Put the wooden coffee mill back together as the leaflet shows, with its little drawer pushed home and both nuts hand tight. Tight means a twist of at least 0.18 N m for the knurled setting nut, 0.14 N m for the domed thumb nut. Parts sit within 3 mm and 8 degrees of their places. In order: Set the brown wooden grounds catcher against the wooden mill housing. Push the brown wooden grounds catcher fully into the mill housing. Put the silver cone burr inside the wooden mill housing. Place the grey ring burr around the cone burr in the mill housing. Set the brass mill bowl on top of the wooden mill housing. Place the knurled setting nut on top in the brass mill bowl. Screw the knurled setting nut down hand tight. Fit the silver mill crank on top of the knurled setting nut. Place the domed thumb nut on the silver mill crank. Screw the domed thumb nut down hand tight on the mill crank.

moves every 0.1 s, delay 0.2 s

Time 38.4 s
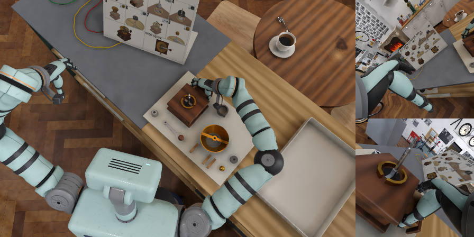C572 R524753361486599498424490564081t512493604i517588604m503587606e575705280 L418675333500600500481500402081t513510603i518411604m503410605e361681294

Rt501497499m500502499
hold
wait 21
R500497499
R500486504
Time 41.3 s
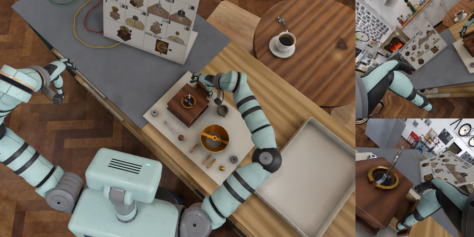C572 R524746365485599498424490564081t513490603i517589604m503589605e573703282 L418675333500600500481500402081t513510603i518411604m503410605e361681294

R502504539
R501516526
R500529509
R497524496
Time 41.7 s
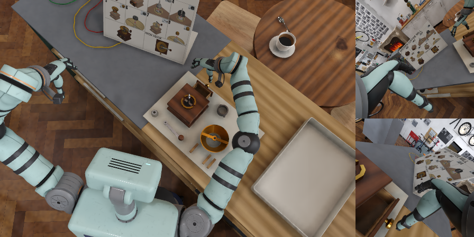C572 R525747382485599497424490564081t513490603i517589604m503589605e558708296 L418675333500600500481500402081t513510603i518411604m503410605e361681294

R493509489
R489500486
R486498484
R486498483
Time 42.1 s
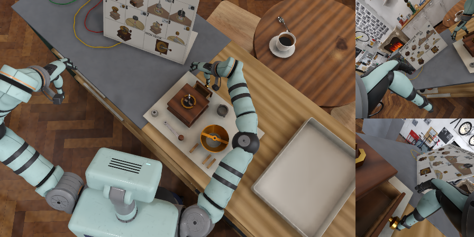C572 R523755380486599498424490564081t513490603i517589604m503589605e559712296 L418675333500600500481500402081t513510603i518411604m503410605e361681294

R487499484
R491499488
R495498493
R497498495
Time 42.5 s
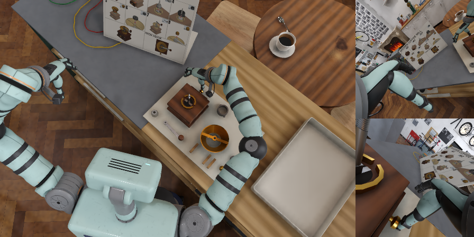C572 R517756374486599498424490564081t513490603i517589604m503589605e564709292 L418675333500600500481500402081t513510603i518411604m503410605e361681294

R498498496
hold
R499498498t502499500
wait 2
R503496502t502509502i500496501m500496500
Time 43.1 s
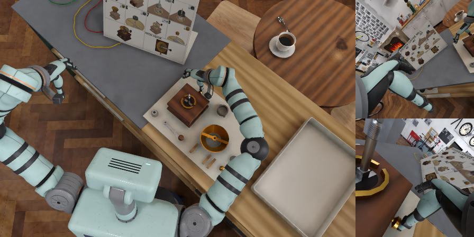C572 R516755372486599498424490564081t511490603i517589604m503589605e565708291 L418675333500600500481500402081t513510603i518411604m503410605e361681294

R506491506t502515502i500490501m500490500
R500480502500496500500t501515501i500488501m500488500
R491471496500491500500t500511500i500488500m500488500
R482469488501483499500t500509500i500489500m500488500
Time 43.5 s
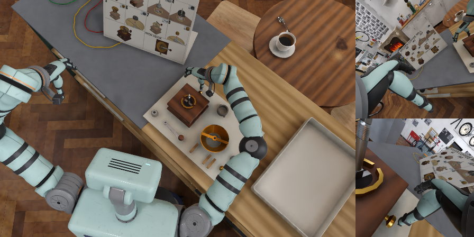C572 R517754374485599498424490564076t513496605i517584605m503585605e564708292 L418675333500600500481500402081t513510603i518411604m503410605e361681294

R475472482501476499500t499505500i500490500m500488500
R471482479500472499500t500506500i500496500m500495500
R469492477500469499500i500496500m500496500
R470497474500467499500t500507499i500496499
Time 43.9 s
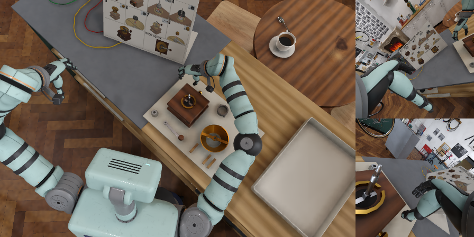C572 R510742370487599495410490543048t513509605i517570606m503570605e559704294 L418675333500600500481500402081t513510603i518411604m503410605e361681294

R472498471500467500500t500500499i500498500
R478499471501468500500t500506499i500495499m500497499
R483500473501468499500t500498500i500501500m500499500
R487500474500467500500
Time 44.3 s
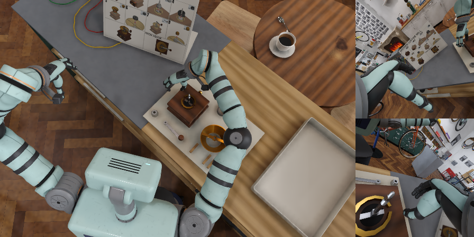C572 R497740357492599491401492490039t513514604i517565605m503566605e550703298 L418675333500600500481500402081t513510603i518411604m503410605e361681294

R491501475500467500500
R493501474501468500500
R494500473501468499500
R494501472501467499500
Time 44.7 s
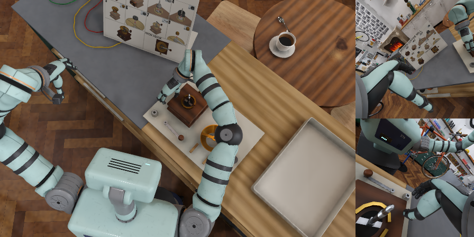C572 R492740346497600490418492444040t513513604i517566605m503565605e543702301 L418675333500600500481500402081t513510603i518411604m503410605e361681294

R494501473500467500500
R494501479500467500500
R494502486501468500500
R495502492501468500500
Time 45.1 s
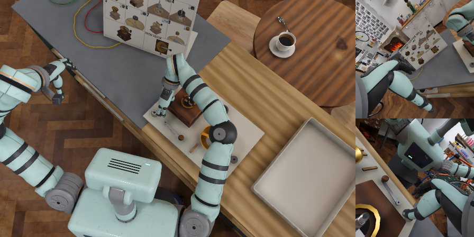C572 R490741336502600492455494411040t513513604i517566605m503565605e538699301 L418675333500600500481500402081t513510603i518411604m503410605e361681294

R495501495500467500500
R495501496500468500500
R495502496501468501500
R495502498501467501500
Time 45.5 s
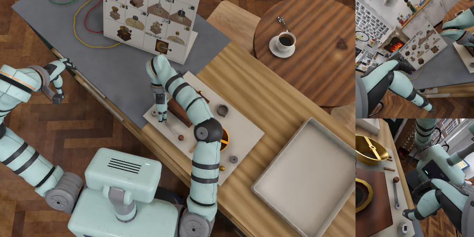C572 R487742333505600495503494400040t513513604i517566605m503565605e526694301 L418675333500600500481500402081t513510603i518411604m503410605e361681294

R494503500501467501500
R493504501501468501500
R492504502501468501500
R493504503501468501500
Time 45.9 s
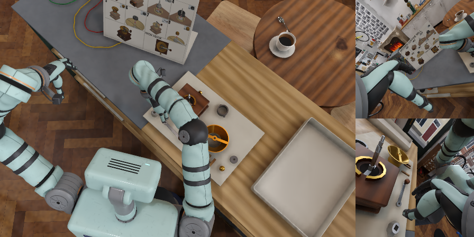C572 R484744333505600498551496414040t513513604i517566605m503565605e514689298 L418675333500600500481500402081t513510603i518411604m503410605e361681294

R495503503500468501500
R495503503500468501500
R494503503500468501500
R494504504499468501500
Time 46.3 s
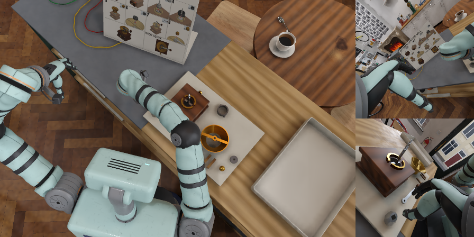C572 R481746335504600500586497449040t513513604i517566605m503565605e508686296 L418675333500600500481500402081t513510603i518411604m503410605e361681294

R494504505499468501500
R494504505500468502500
R494504505500470502500
R495503504500475501500
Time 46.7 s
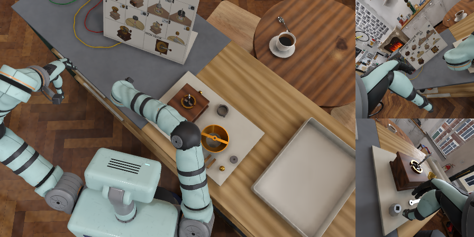C572 R478748338502600500600498497040t513513604i517566605m503565605e508684294 L418675333500600500481500402081t513510603i518411604m503410605e361681294

R496501503500482501500
R498500501500490501500
R500500500500496501500
hold
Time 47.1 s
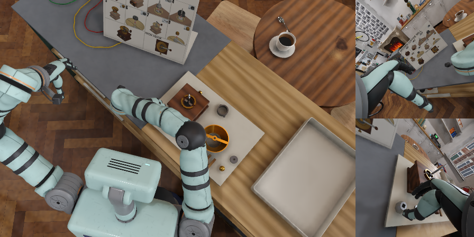C572 R475750340501600500595499530040t513513604i517566605m503565605e511683294 L418675333500600500481500402081t513510603i518411604m503410605e361681294

hold
R501498499501500500500
hold
R501499498500500500500
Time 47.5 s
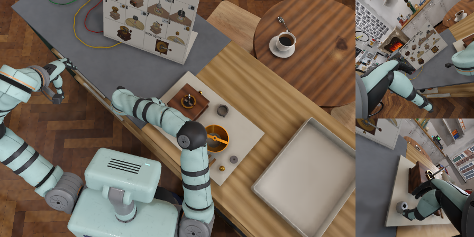C572 R475750340500600500595500532040t513513604i517566605m503565605e512683294 L418675333500600500481500402081t513510603i518411604m503410605e361681294

R501499498
hold
hold
R501498499
R502498500
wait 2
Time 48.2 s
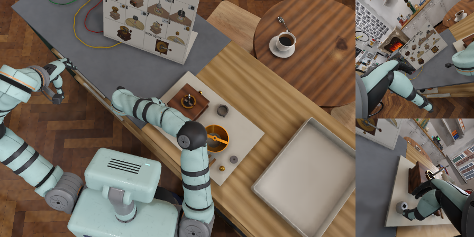C572 R475750340500600500595500533040t513513604i517566605m503565605e512683294 L418675333500600500481500402081t513510603i518411604m503410605e361681294

hold
R501499499
R501502499
R501504499
R501504498
R501504498
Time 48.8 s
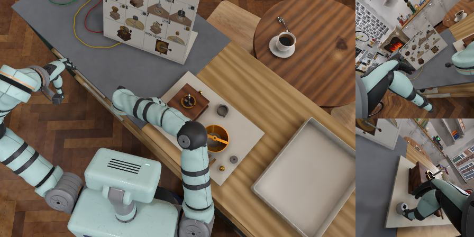C572 R475751341500600500595500533040t513513604i517566605m503565605e512683294 L418675333500600500481500402081t513510603i518411604m503410605e361681294

R501504499
R500504499
R500504498
R501504498
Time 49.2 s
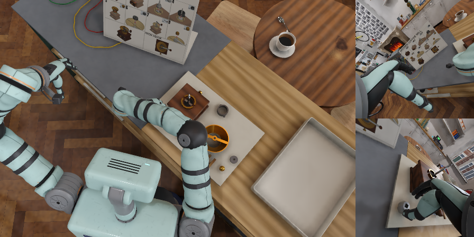C572 R476753341500600500595500533040t513513604i517566605m503565605e513685295 L418675333500600500481500402081t513510603i518411604m503410605e361681294

R501504499
R501504499
R501504499
R501504499
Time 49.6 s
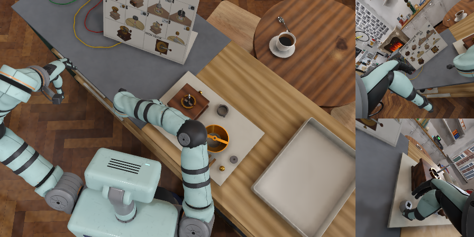C572 R475756340500600500595500533040t513513604i517566605m503565605e513686296 L418675333500600500481500402081t513510603i518411604m503410605e361681294

R501504498
R501504498
R501504499
R501504499
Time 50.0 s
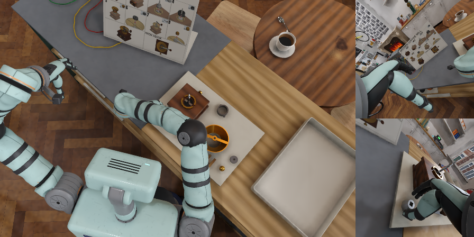C572 R476758340500600500595500532040t513513604i517566605m503565605e513687297 L418675333500600500481500402081t513510603i518411604m503410605e361681294

R501504499
R501504499
R500504499
R500504498
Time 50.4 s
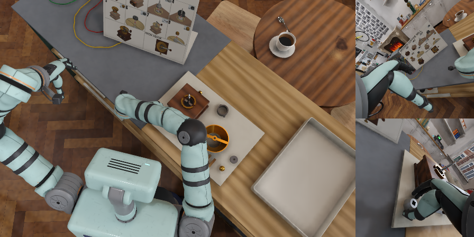C572 R476761340500600500595500533040t513513604i517566605m503565605e513689298 L418675333500600500481500402081t513510603i518411604m503410605e361681294

R501498499
R501498499
R501499499
hold
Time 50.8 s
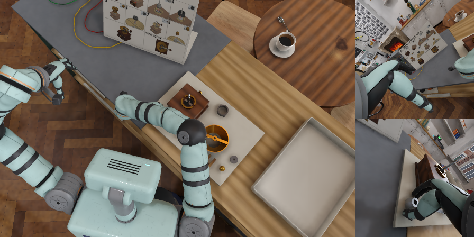C572 R476762340500600500595500533040t513513604i517566605m503566605e512689298 L418675333500600500481500402081t513510603i518411604m503410605e361681294

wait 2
Rt500502500i500498500m500498500
Rt500505500i500495500m500495500
hold
Ri500496500m500495500
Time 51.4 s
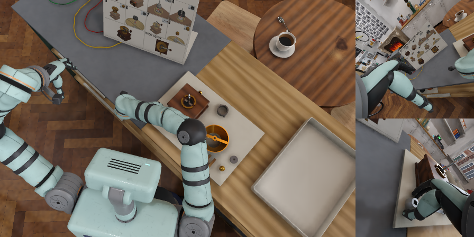C572 R476762341500600500595500533039t513513604i517565605m503565605e512689298 L418675333500600500481500402081t513510603i518411604m503410605e361681294

Rt500504500i500496500m500495500
Ri500496500m500495500
Rt500504500i500496500m500495500
Rt499500500i500496500m501500500
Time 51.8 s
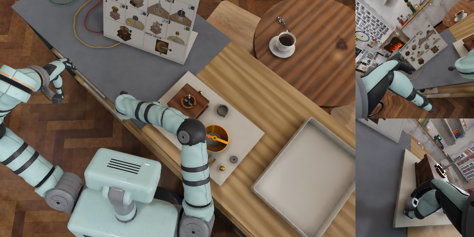C572 R475762340500600500595500533030t513517604i517560605m503559605e512689298 L418675333500600500481500402081t513510603i518411604m503410605e361681294

Ri500496500m500501500
Rt500503500i500499500m500498500
Rt500510498i500496499m500496499
Rt501516497i500493498m500494498
Rt501518495i500491497m500493497
R501498499t501514497i500492498m500493498
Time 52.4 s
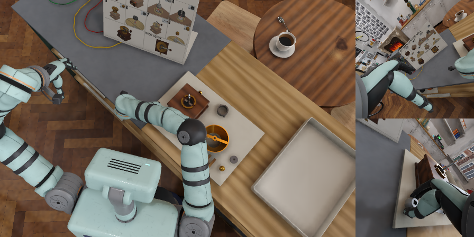C572 R476762341500600500595500533028t513517605i517556605m503558606e512689298 L418675333500600500481500402081t513510603i518411604m503410605e361681294

R501488499t501511497i500494498
R501474499t501511498
R505462499
R510455500500499500500t500512497
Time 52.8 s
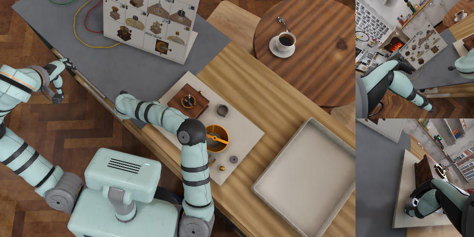C572 R476760341500600500595500533025t513519604i518555605m503558605e512688297 L418675333500600500481500402081t513510603i518411604m503410605e361681294

R518455502500495500500t500515497i499493499
R527459503500490500500t500516496i499492498m501493498
R534463504500487500500t501517496
R537466505500487499500m501492497
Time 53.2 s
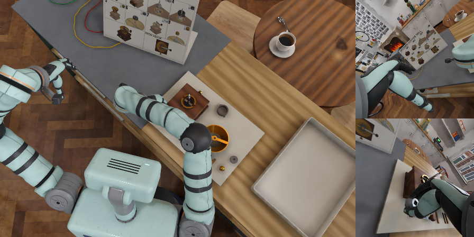C572 R480742341500600500593500536025t513519604i518555605m503557606e516678291 L417675333500600500481500402081t513510603i518411604m503410605e361681294

R538468506500488499500
R538469506500488500500
R538470505500488500500
R537473505500488500500
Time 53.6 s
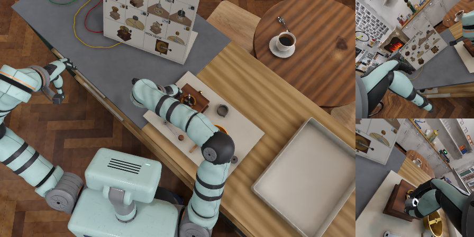C572 R494729344500600500586500551024t513519604i518555605m503557606e531671282 L418675333500600500481500402081t513510603i518411604m503410605e361681294

R526490503501491500500
R513510501
R505513500500499499500
R501506499
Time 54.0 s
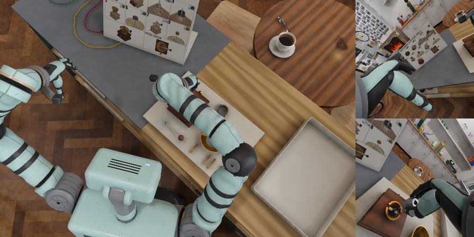C572 R510718348500600500574500567024t513519604i518555605m503557606e544669276 L418675333500600500481500402081t513510603i518411604m503410605e361681294

R500501499
hold
hold
hold
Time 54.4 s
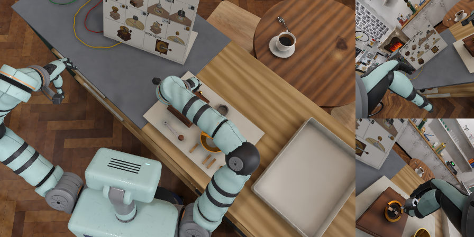C572 R511722348501600500573499568024t513519604i518555605m503557606e546671277 L418675333500600500481500402081t513510603i518411604m503410605e361681294

hold
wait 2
R499499499500501500500
R499500500
R499500500
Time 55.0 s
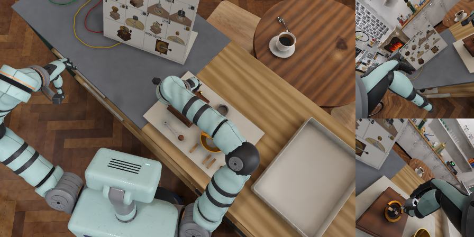C572 R511722348501600500574499568024t513519604i518555605m503557606e545671277 L418675333500600500481500402081t513510603i518411604m503410605e361681294

R500500499
R500502499
R500503499
R501504498
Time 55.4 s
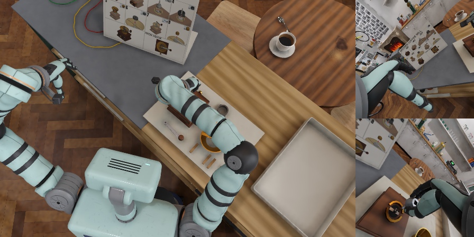C572 R511723349501600500574499567024t513519604i518555605m503557606e545671278 L418675333500600500481500402081t513510603i518411604m503410605e361681294

R501504498
R501504499
R500504499
R500504498
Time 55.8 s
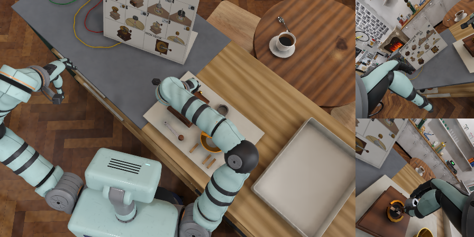C572 R511726349501600500574499567024t513519604i518555605m503557606e545672278 L418675333500600500481500402081t513510603i518411604m503410605e361681294

R500502499
R500500499
R500500498
hold
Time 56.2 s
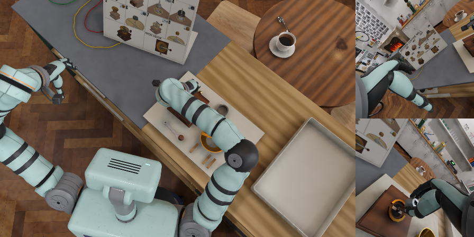C572 R511728349501600500574499567024t513519604i518555605m503557606e545672279 L418675333500600500481500402081t513510603i518411604m503410605e361681294

R501499498
R502500498
R502500499
R501499500
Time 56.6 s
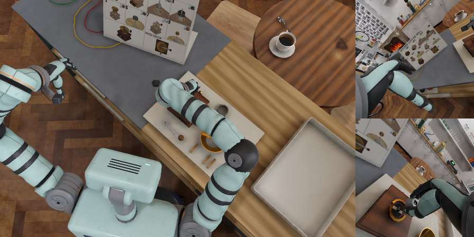C572 R511728348501600500574499567024t514519604i518555605m503557605e545673279 L418675333500600500481500402081t513510603i518411604m503410605e361681294

R500501499
R500503499
R500504499
R500504498
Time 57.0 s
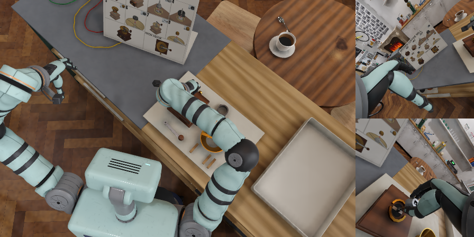C572 R511729349501600500574499567024t514519604i518555605m503557606e546673279 L418675333500600500481500402081t513510603i518411604m503410605e361681294

R500504498
R501504498
R501504499
R500503499
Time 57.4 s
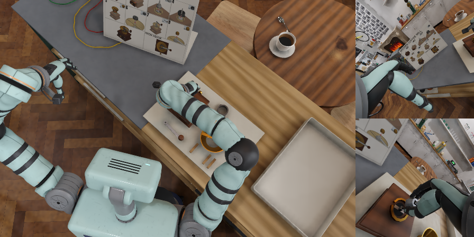C572 R511732349501600500574499567024t514519604i518555605m503557606e546674280 L418675333500600500481500402081t513510603i518411604m503410605e361681294

R500503498
R501504498
R501504499
R500504499
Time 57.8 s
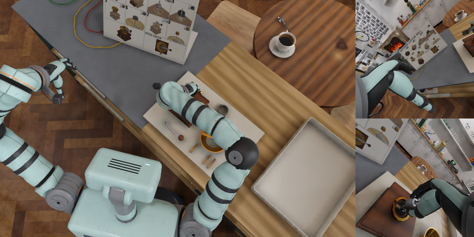C572 R511734349501600500574499567024t514519604i518555605m503557606e546675281 L418675333500600500481500402081t513510603i518411604m503410605e361681294

R500504499
R500504499
R501504498
R501504498
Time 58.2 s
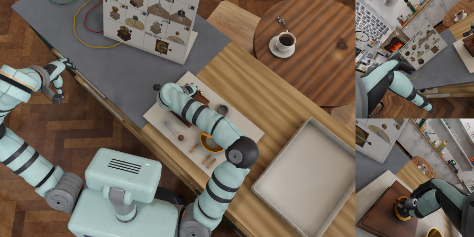C572 R511737349501600500574499567024t513519604i518555605m503557606e546676282 L418675333500600500481500402081t513510603i518411604m503410605e361681294

R500504499
R500503499
R501503499
R501504499
